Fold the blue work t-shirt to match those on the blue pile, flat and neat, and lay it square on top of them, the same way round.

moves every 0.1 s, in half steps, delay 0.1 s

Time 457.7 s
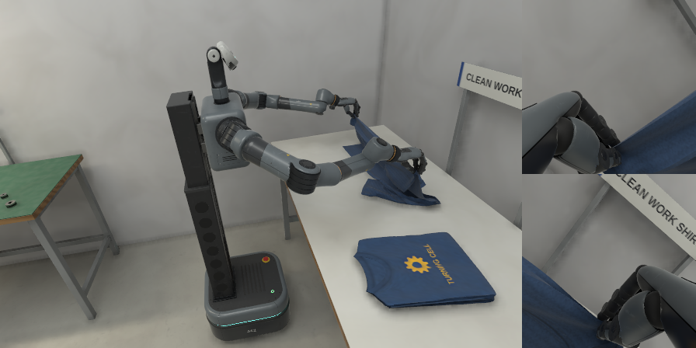C530 R638664517545589506588454513001t516535625i524552625m506553626r487548622e522626459 L617662667545589506412545488000t516465624i524450625m506448625r487452621e486630678

R472528496 L470532498
R472528496e484510488 L470530496500500498500
R472530496500500498500e482510487 L470530496
R470530496 L470532496
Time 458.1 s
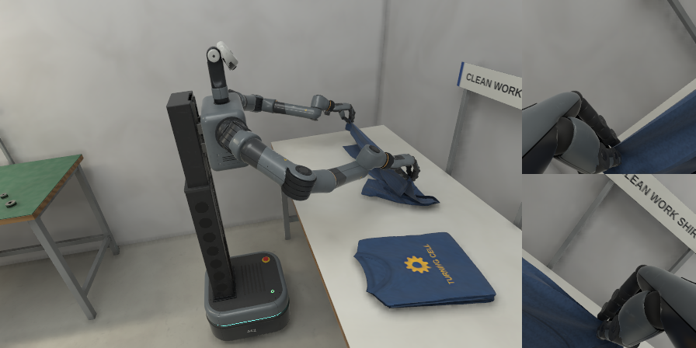C530 R632671516546589507588454512001t516535625i524552625m506553626r487548622e518629456 L611669666546589506412546488000t516465624i524450625m506448625r487452621e480634679

R470530496500500498500 L470532498500500498500
R472528496 L470532496e471516504
R472528496500500498500 L470530496500500498500
R472530496 L470530498
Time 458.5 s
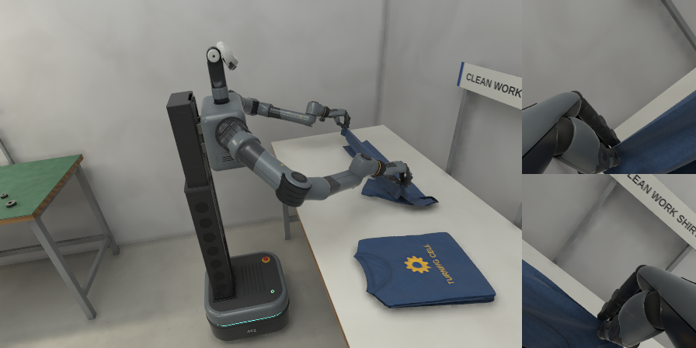C530 R626677515547588507587452512001t516535625i524552625m506553626r487548622e514633453 L604676666547588507413547489000t516465624i524450625m506448625r487452621e473638679

R472528496 L470530496500500498500
R472528496500500498500 L470530496
R472528496 L470532496500500498500
R472528498501500496500 L470530498501500496500
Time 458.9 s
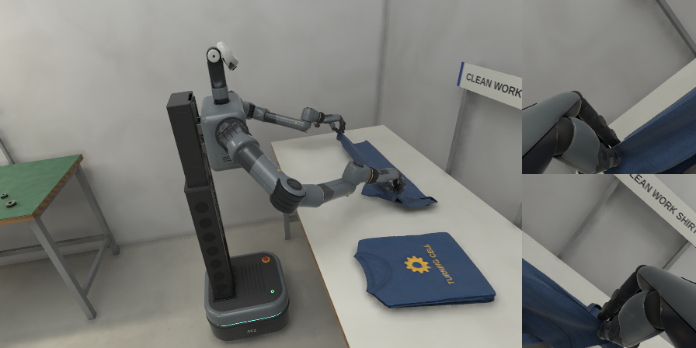C530 R620684514548587507586451512001t516535625i524552625m506553626r487548622e509637451 L598683665548587507413549488000t516465624i524450625m506448625r487452621e467643679

R474528496 L472530498
R474526496500500498500 L472530496500500498500
R474524496501500496500e480512495 L474528496501500496500
R474526496 L474528496
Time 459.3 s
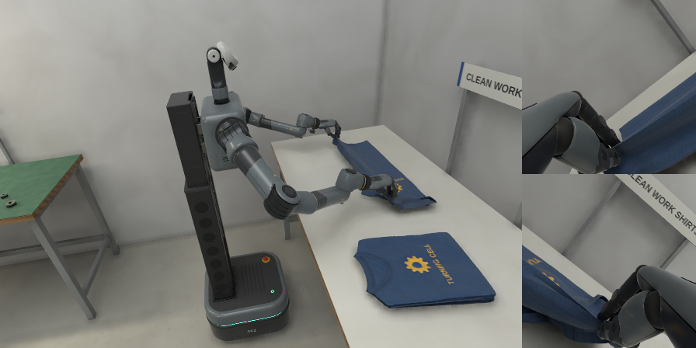C530 R614690514550586507585449512001t516535625i524552625m506553626r487548622e504641450 L592689664550586507415551489000t516465624i524450625m506448625r487452621e460649677

R476526497502500498500 L472526498500500498500
R476524497502500498500 L474524498501500496500
R476522497501500496500 L474524496
R476520497 L474522496
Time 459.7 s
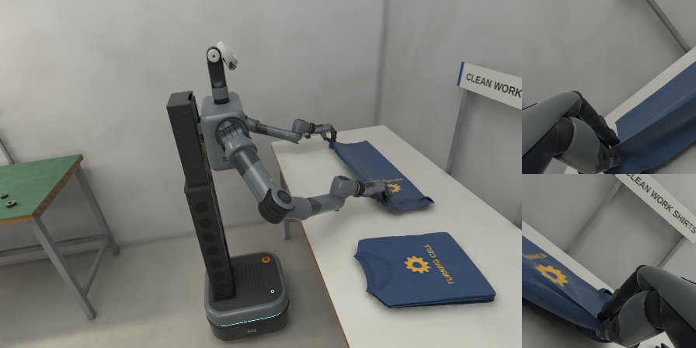C530 R609695513552585508584447512001t516535625i524552625m506553626r487548622e499644449 L586695663552585507416553489000t516465624i524450625m506448625r487452621e454655673

R476518497 L476520497500500498500
R478518497 L478520497
R478518497500500498500 L478520499
R480516497 L478516499
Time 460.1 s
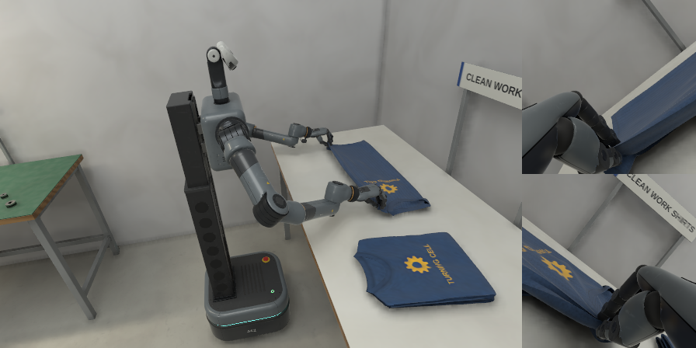C530 R604700512553584507584446512001t516535625i524552625m506553626r487548622e495647449 L581700662553584507416554489000t516465624i524450625m506448625r487452621e448660669

R480514497 L478516497
R482512497 L480514497500500498500
R484512498e492500497 L484512498
R486510498e492500497 L486512498
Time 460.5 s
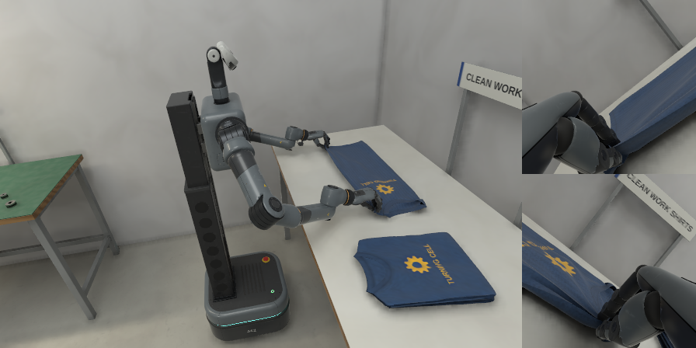C530 R600703512554584508583446512001t516535625i524552625m506553626r487548622e491649448 L576703662554584508417554489000t516465624i524450625m506448625r487452621e443663666

Re494502499 L492506501
R496502499 L496502499
hold
hold
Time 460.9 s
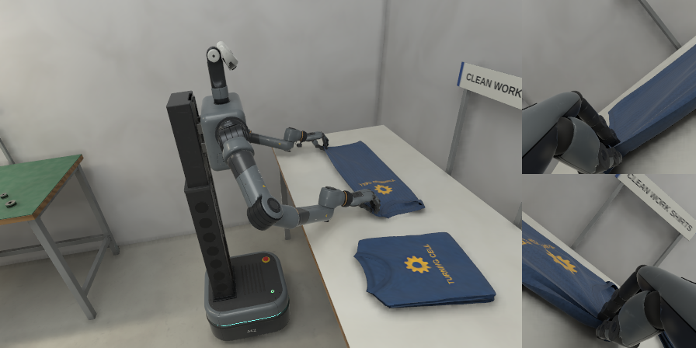C530 R598704512554584508583446512001t516535625i524552625m506553626r487548622e490649448 L575704662554584508417554489000t516465624i524450625m506448625r487452621e441664664

L500500500
hold
L500500500
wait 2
R500498500t503521493i499490496m500494497r500503500 L500498500t502481493i499509496m500503497r500497500
R500496500t501504497i501505500m500508499r499514501 L500496500t501497498i501494501m500490500r499486502
R500496500t501484500i502520501m500521500r498525502 L500494500t501516499i502476501m500477500r498474502
R500494500500500498500t500476499i503527499m500524499r498524500 L500494500t500523500i502474500m500474500r498475500
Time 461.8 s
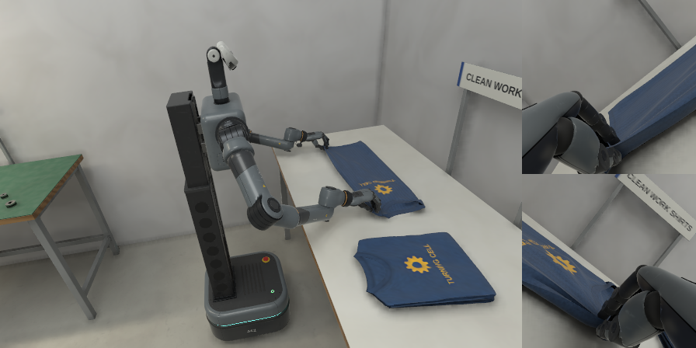C530 R598703512554584508583446512003t517536624i524555626m506557625r487556622e490649448 L575704662554584508417554489003t517464623i524446626m506442625r487444623e441664664

R500494500t500477500i502524499m500517499 L500494500t500523500
R500496500t500488499i501512498m500511499r499508498 L500496500t500511500i501488499r499492498
R500494500r499507499 L500496500i501495499r499494499
R500494500m500503500 L500494500m500499500
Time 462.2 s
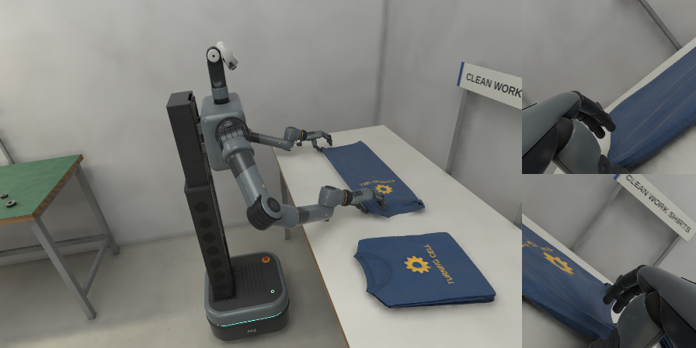C530 R599702512554584508583445512051t517513624i527581625m506580625r485577621e490649447 L575703662554584508417554489051t517487624i527420625m506420625r485423621e441663665

R500494500 L500494500
R500494500 L500494500e501492508
R498496500 L498494500e499492508
R494496499 L494496499e495494505
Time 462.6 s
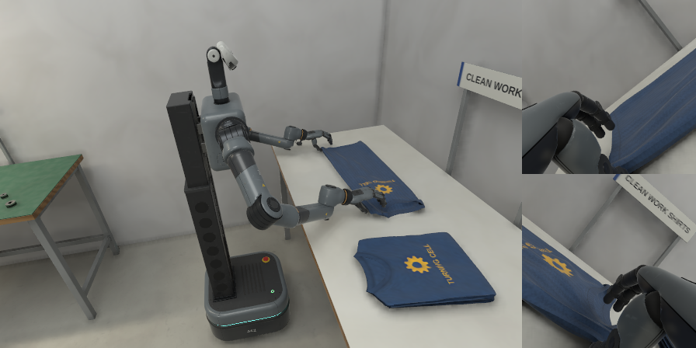C530 R598701512554584508583445512053t517512623i527581624m506581625r484581621e490648447 L575701662554584508417554489052t517488624i527419625m506419625r484419621e441662666

R492496499 L492496499
R492494497 L492494499
R492494499 L494496499
R494496499 L494496499
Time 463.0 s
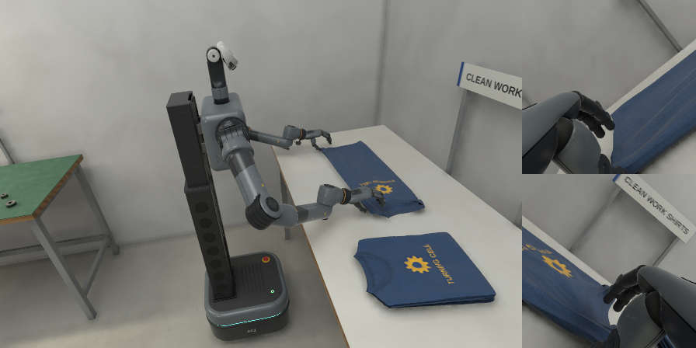C530 R597700511554584508583445512053t517512623i527581624m506581625r484581621e489647446 L573700662554584508417554489052t517488624i527419625m506419625r484419621e440661667

R492496499500500502500e501488494 L492494501
R490494499e501484492 L488494500498500502500
R488492498500500502500 L486492500
R484490498499500504500 L486490498500500502500
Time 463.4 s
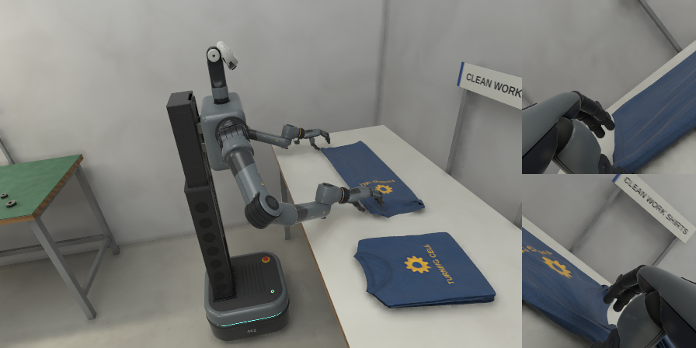C530 R595699511554584508583446512053t517512623i527581624m506581625r484581621e489645445 L571699662553584507416554489052t517488624i527419625m506419625r484419621e438659668

R484486496 L484486498
R484484498499500504500 L484484498499500504500
R484482498499500506500 L486480496499502506500
R484480498499498506500 L487480494499502508500
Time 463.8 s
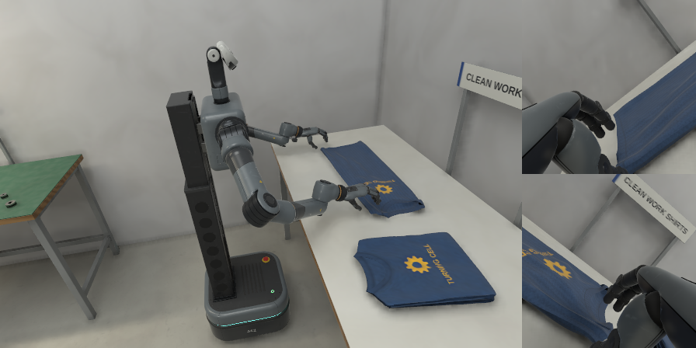C530 R591696511551586507585449512053t517512623i527581624m506581625r484581621e488641442 L568696661551586507415552489052t517488624i527419625m506419625r484419621e436655671

R486476498499496508500 L487478492499500510500
R486474498499496510500 L487474492499500510500
R486472498499496510500 L487470492499500510500
R486470496497496510500 L487470492499500510500
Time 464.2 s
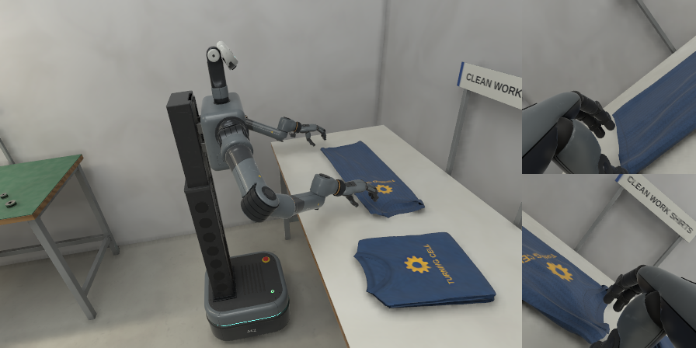C530 R588691510545589508588454515053t517512623i527581624m506581625r484581621e488634439 L565691659545589505412546488052t517488624i527419625m506419625r484419621e436645678

R488468496497494510500 L489468492501500510500
R488468498499494510500 L489468492501500510500
R490470499499496510500 L491470493499500510500
R492472499499498508500 L493470495499500508500
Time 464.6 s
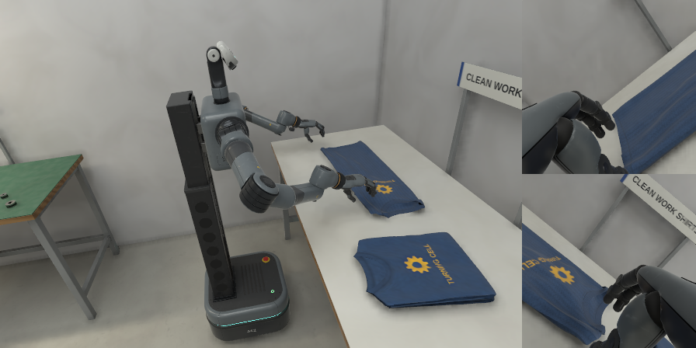C530 R585684510538592508590461519053t517512623i527581624m506581625r484581621e488623437 L562684658538592505409539488052t517488624i527419625m506419625r484419621e438634683

R494474499499498506500 L494472497499500506500
R494478499499498506500 L494478497499500506500e508456511
R498486500499498504500 L496486497
hold
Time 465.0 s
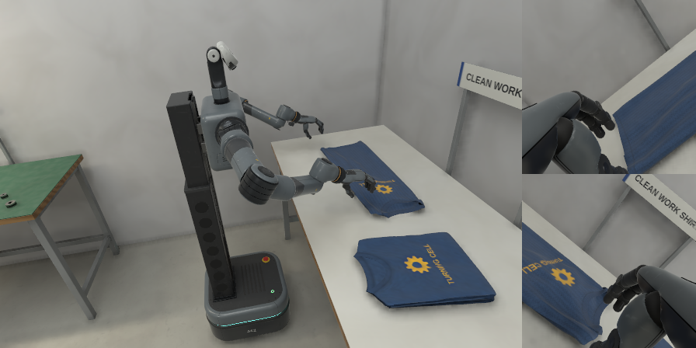C530 R583679510534594508592465521053t517512623i527581624m506581625r484581621e489615436 L560679657534594505407534488052t517488624i527419625m506419625r484419621e440624686

R500500500
hold
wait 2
R506498501500496502500 L504498484500498502500
R512496504498492502500 L507496467498494502500
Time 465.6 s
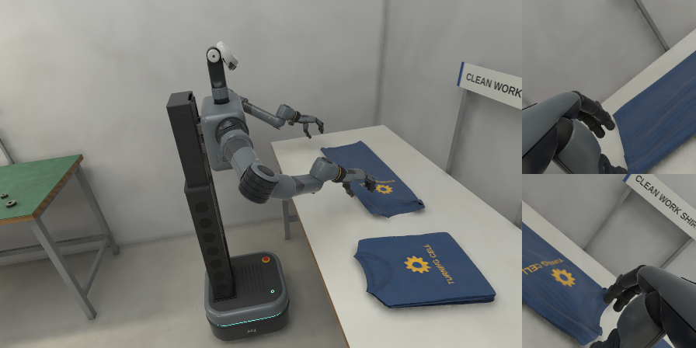C530 R584678510533594508592466521053t517512623i527581624m506581625r484581621e489615436 L560679657534594504407534488052t517488624i527419625m506419625r484419621e440623686

R514494504498490502500 L508494457498492502500
R515494506499488504500 L511494453498490502500
R517492507499486504500 L511492449497490504500
R517492507497486504500 L512492445497490504500
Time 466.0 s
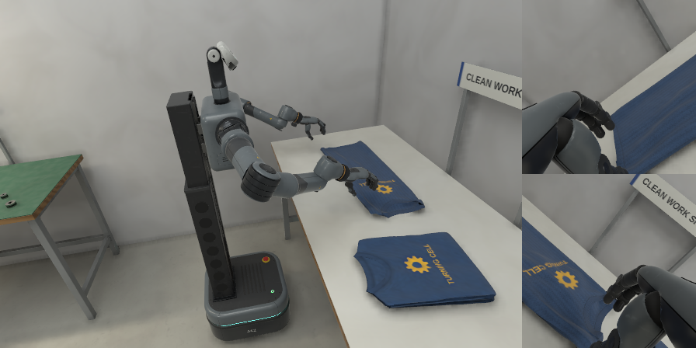C530 R586677511531595510590468528053t517512623i527581624m506581625r484581621e491613436 L562678648532594505407533482052t517488624i527419625m506419625r484419621e445629686

R519492507497486504500 L513492441497490504500
R521492507497484506500 L513490437497488504500
R521492509497484506500 L515490436495488503500e560548474
R523490509497484504500 L516490432495488503500e567544469
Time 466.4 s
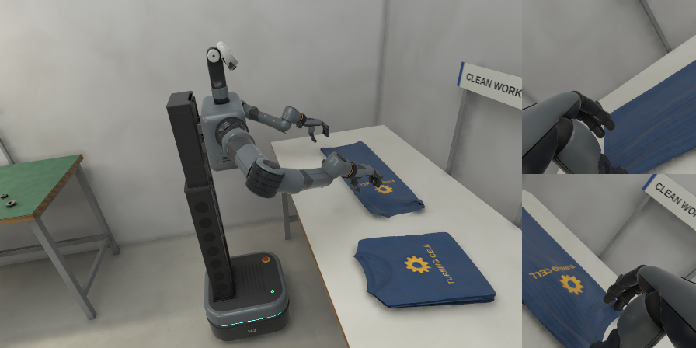C530 R590676513526596511588472539053t517512623i527581624m506581625r484581621e495611438 L565676635529595505408530473052t517488624i527419625m506419625r484419621e456640682

R523490509499482504500 L516490430497486504500e574546460
R523490509499482506500 L517490428497486504500
R525490510497482506500 L517490424495486505500
R525488510497480506500 L517490424495486505500
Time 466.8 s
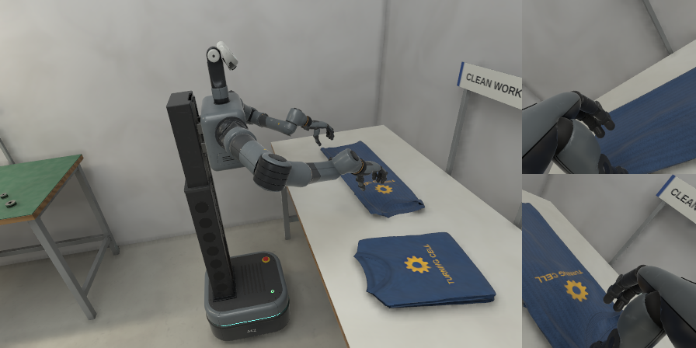C530 R595674515521597513583475550053t517512623i527581624m506581625r484581621e500608440 L568674620526596506411527463052t517488624i527419625m506419625r484419621e472651673

R525488508497480506500 L515488423495486503500
R525488510497482506500 L515488423495486503500e572518434
R525490510497482506500 L515490421495486505500e571510429
R527490510497480506500 L517490422495486505500e565508425
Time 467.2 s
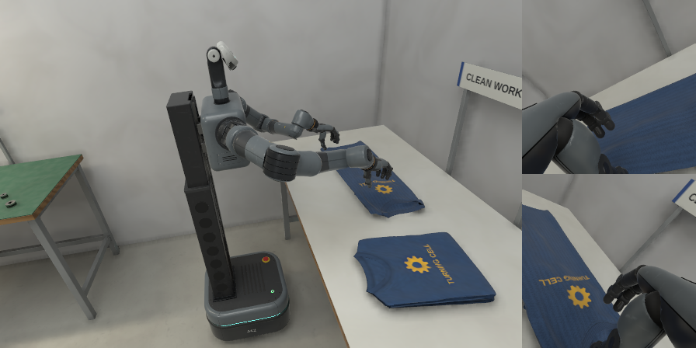C530 R601671517515598514576480562053t517512623i527581624m506581625r484581621e507604444 L572671603523597505415522452052t517488624i527419625m506419625r484419621e488657659

R525490510495480505500e533492523 L517488424495486503500e560504422
R525488510497480506500 L517488424497486504500e554500421
R525488510497482506500 L515488425497486504500e548494422
R523488511497482506500 L515490427495486503500e541490423
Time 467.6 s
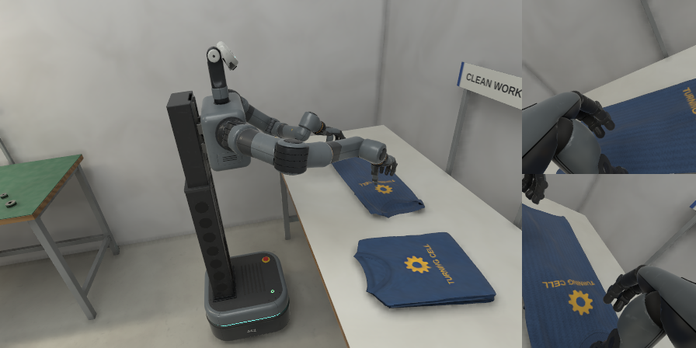C530 R607669519509599514566484573053t517512623i527581624m506581625r484581621e515602449 L575669586519598504420518442052t517488624i527419625m506419625r484419621e502658641

R523490509497482506500 L517490426495488503500e552460445
R523490509497482504500 L515490427495488503500e578404481
R523490511497484504500 L515490438495486503500e573394482
R523490511497484504500 L514490443495488505500e550422463
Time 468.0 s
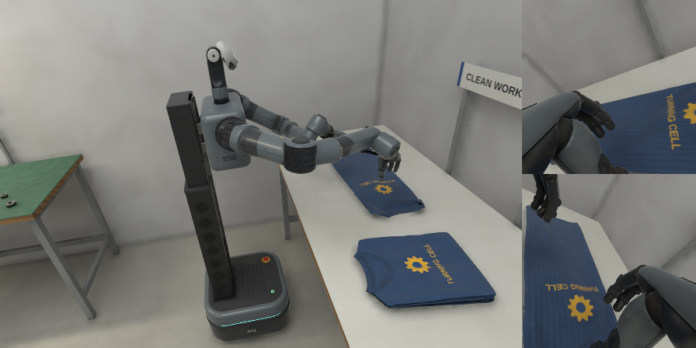C530 R611667521503599513556488582053t517512623i527581624m506581625r484581621e521605454 L579667569516599503426514434052t517488624i527419625m506419625r484419621e515647630

R521490509497484504500 L511490441495490505500e533446450
R517490507497486504500 L510492443495490503500e524458449
R515492506497488504500 L511492449495490503500e519460450
R517492507499488504500 L511492453498492502500e515460454
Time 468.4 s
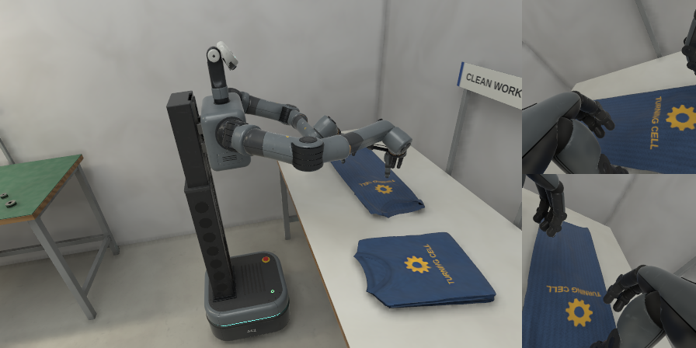C530 R616665523499599511546491588053t517512623i527581624m506581625r484581621e527608461 L581665556512599502432510427052t517488624i527419625m506419625r484419621e523633620

R515494506499490504500 L508494459498492502500e510462457
R511496506498492502500 L507494465498494502500e507466465
R506496503 L503496478e505478479
R502496502500498500500 L501498494498500500500
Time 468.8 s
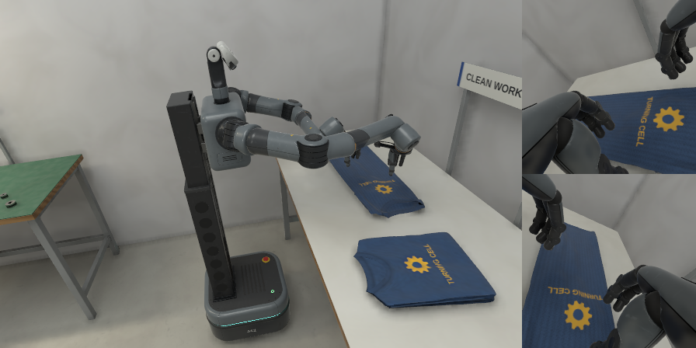C530 R619664524495599510539493592053t517512623i527581624m506581625r484581621e532609467 L584664547510599501437508423052t517488624i527419625m506419625r484419621e526625610

L500498502
R500500502
hold
hold
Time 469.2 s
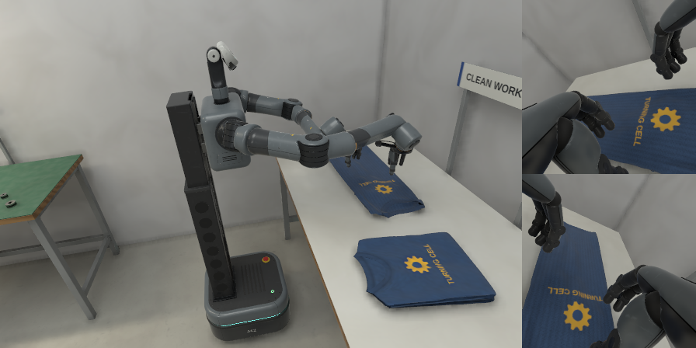C530 R619663525495599510538493592053t517512623i527581624m506581625r484581621e532609468 L584664546511599500437507423052t517488624i527419625m506419625r484419621e526624609

hold
R500500498
hold
hold
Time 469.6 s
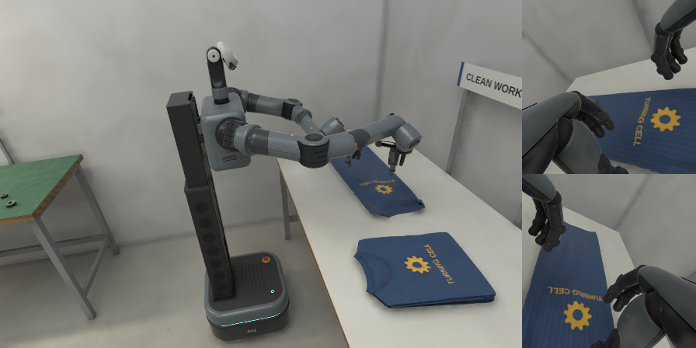C530 R619664524495599510538493592053t517512623i527581624m506581625r484581621e532609468 L584664546511599500437507423052t517488624i527419625m506419625r484419621e526624609

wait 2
B500500496
B500500489
B500500481
B499500473
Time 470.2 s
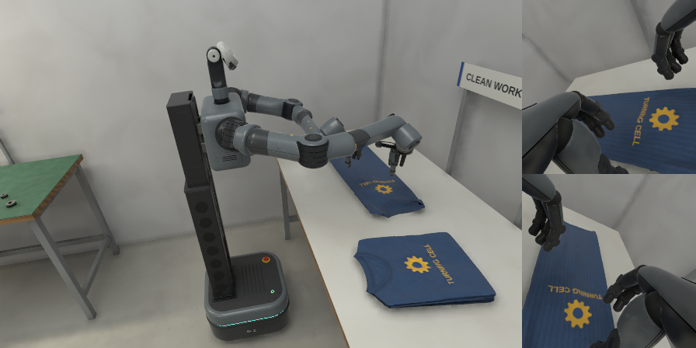C530 R619664523495599510539493592053t517512623i527581624m506581625r484581621e531609467 L584664545511599500436507423052t517488624i527419625m506419625r484419621e527624608

R498500496 L498500496 B499500466
B499500459
B499500453
R498500498 B499500447
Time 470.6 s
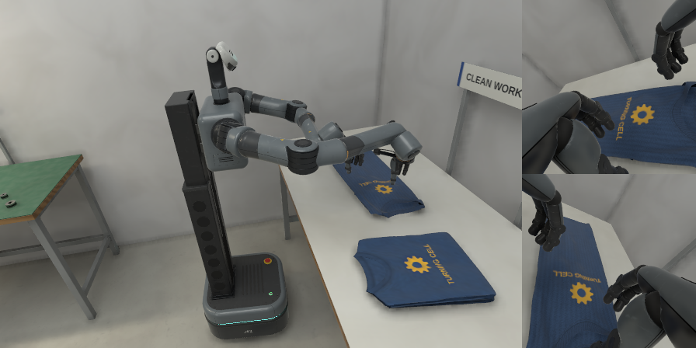C530 R614664505496599510548493587053t517512623i527581624m506581625r484581621e521609458 L581664530510599499429507430052t517488624i527419625m506419625r484419621e531624599

B499500442
L498498498 B499500437
B499500432
B499500428
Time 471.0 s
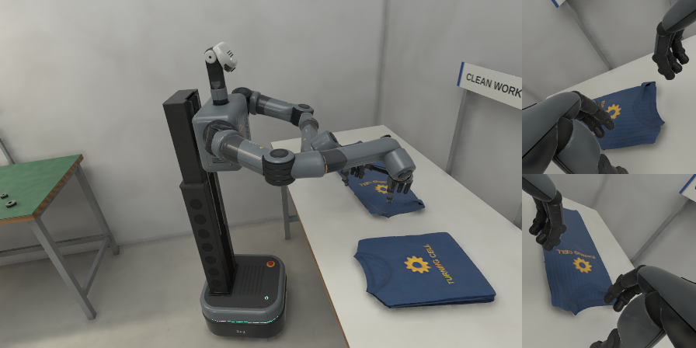C530 R602664475498599511563493578053t517512623i527581624m506581625r484581621e502609445 L574664506510599497418507444052t517488624i527419625m506419625r484419621e536624583

R498498500500502500500 L500500500 B499500424
B498500421
B498500419
B498500417
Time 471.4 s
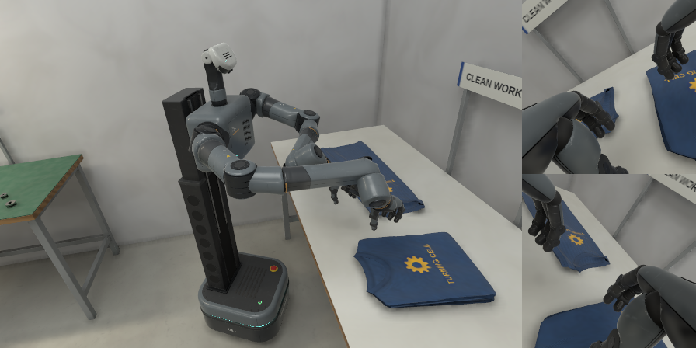C530 R578664441501599511579493561053t517512623i527581624m506581625r484581621e474609434 L558664477509599495407507464052t517488624i527419625m506419625r484419621e539624561

L498498501 B499500416
R500500500 B499500416
B498500417
B498500419
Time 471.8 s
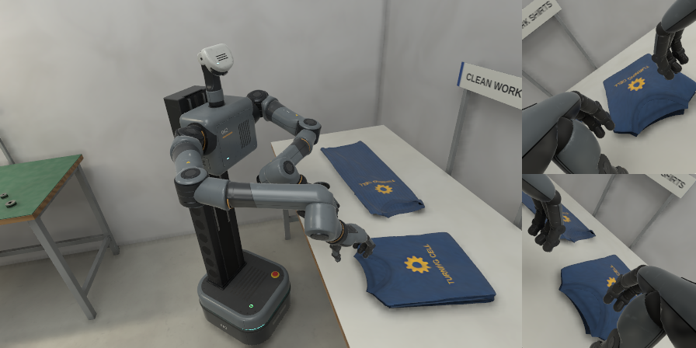C530 R543664410504599511592493539053t517512623i527581624m506581625r484581621e441609430 L533664450508599493401507488052t517488624i527419625m506419625r484419621e536624536

B499500420
B499500423
B498500427
B498500431
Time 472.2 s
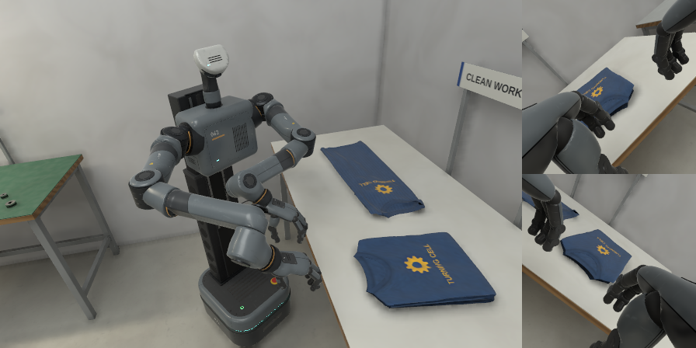C530 R504664389506599509599493515053t517512623i527581624m506581625r484581621e410609434 L503664431506599491401507513052t517488624i527419625m506419625r484419621e527624513

B499500436
B499500442
B499500447
R504500502 B499500453
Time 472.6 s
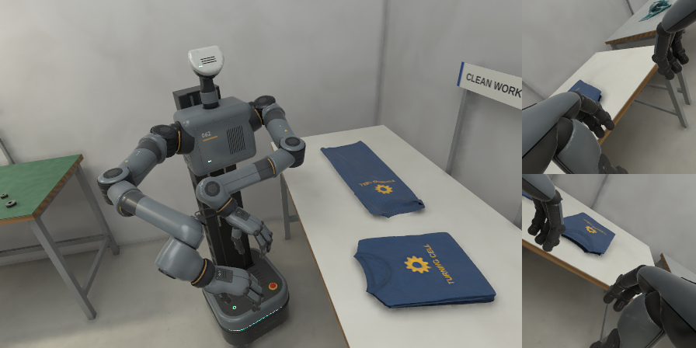C530 R468664380508599508600492496053t517512623i527581624m506581625r484581621e385609442 L476664421504599490405507532052t517488624i527419625m506419625r484419621e516624497

L502500501 B499500460
B499500467
R502498501 L504500502 B500500474
R504498500 B500500482
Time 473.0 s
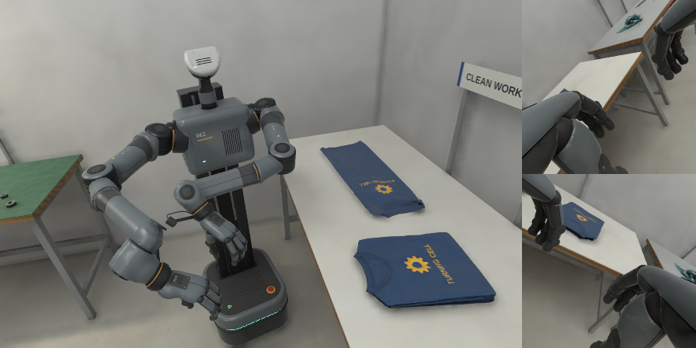C530 R445664378509599507598492483053t517512623i527581624m506581625r484581621e370609450 L458664418503599490410507544052t517488624i527419625m506419625r484419621e507624488

B500500490
R504500499500498500500 L504500501
B508500499
B520500500
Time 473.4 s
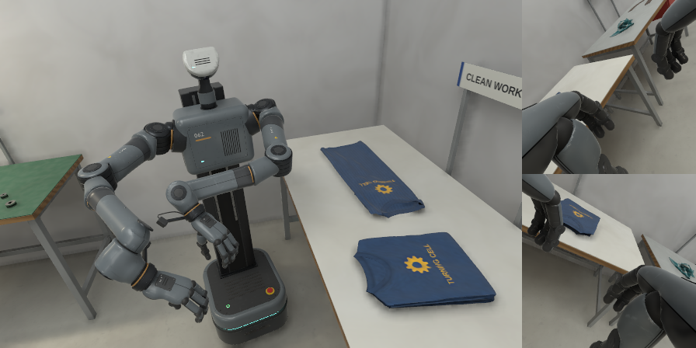C530 R439664378509599507598492480053t517512623i527581624m506581625r484581621e367609453 L453664417502599490412507547052t517488624i527419625m506419625r484419621e505624486

B532500500
B543500501
B551500501
B555500501
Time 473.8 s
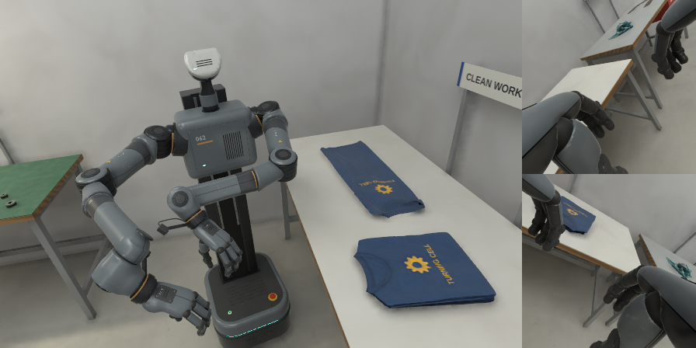C530 R443663366509599506598492480053t517512623i527581624m506581625r484581621e371609441 L457663405502599489412507547052t517488624i527419625m506419625r484419621e509624473

B556500500
B554500500
B548500500
B539500500
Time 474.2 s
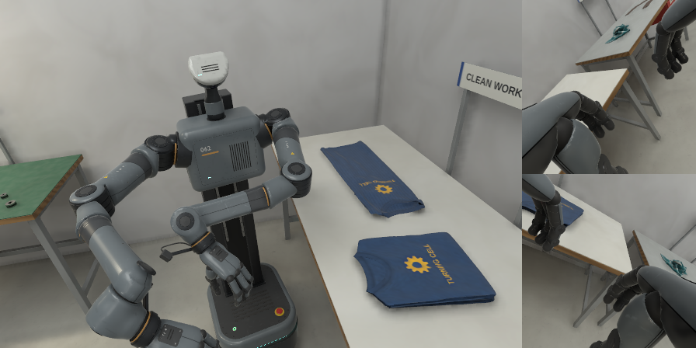C530 R451664343509599507598492480053t517512623i527581624m506581625r484581621e379609418 L466664382502599490412507547052t517488624i527419625m506419625r484419621e517624451

B528500500
B515500500
L497494508 B504500501
B500500504
